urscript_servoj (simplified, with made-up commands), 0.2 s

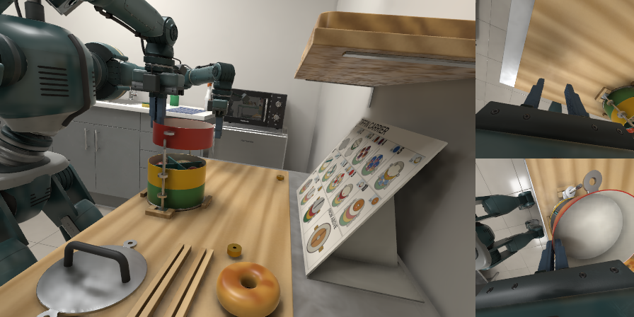R joints 118 16 -99 108 -64 81 -3, 350 3 1021, 0 0 -100, 100 0 0, 4. L joints 94 63 -87 107 93 -96 -126, 435 302 963, 0 0 -100, 17 -99 0, 41. Torso joints 352. Base. Camera 650 -600 1127, -14 96 -26, 98 18 11
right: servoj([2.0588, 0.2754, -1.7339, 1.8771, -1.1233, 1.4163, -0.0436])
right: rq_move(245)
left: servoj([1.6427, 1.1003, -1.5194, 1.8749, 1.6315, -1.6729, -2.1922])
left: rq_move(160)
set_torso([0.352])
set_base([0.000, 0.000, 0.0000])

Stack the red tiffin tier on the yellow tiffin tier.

right: servoj([2.0588, 0.2736, -1.7387, 1.9039, -1.1343, 1.4010, -0.0142])
right: rq_move(255)
set_base([0.000, 0.000, -0.0002])
